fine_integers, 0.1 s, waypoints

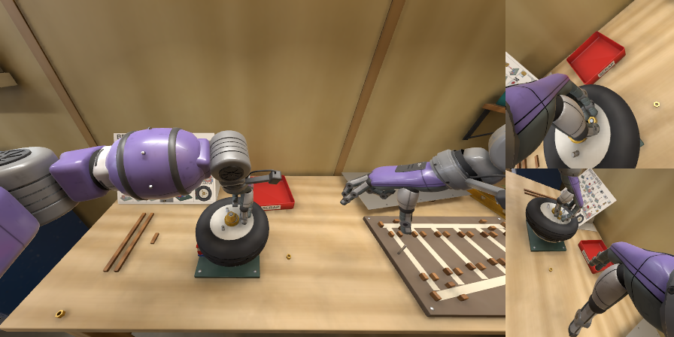R 416 -266 1070, 0 0 -100, 70 71 0, 96, tips 15 -12 123, 23 106 124, 6 106 125, -10 40 66. L 468 21 996, -26 1 -97, -96 6 26, 12, tips 15 -33 124, 24 -60 125, 7 -60 125, -10 -40 66. Base. Head 0 34. Camera 164 0 1360, 83 0 -56, 0 -100 0
41610,-26574,106961,11962,29018,-2,9600,1527,-1220,12288,2350,10605,12412,622,10638,12549,-972,4047,6597,46761,2134,99550,20175,-21516,-2757,1213,1532,-3278,12423,2362,-5963,12518,651,-6019,12540,-975,-4012,6588,0,0,0,12,6004

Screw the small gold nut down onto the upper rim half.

41604,-26545,106944,11811,29115,37,9600,1499,-1198,12280,2343,10626,12452,673,10684,12530,-970,4048,6588,46721,2136,99424,19981,-21705,-2787,686,1524,-3545,12411,2360,-5719,12519,646,-5786,12531,-976,-4031,6503,-22,-14,0,-59,5995
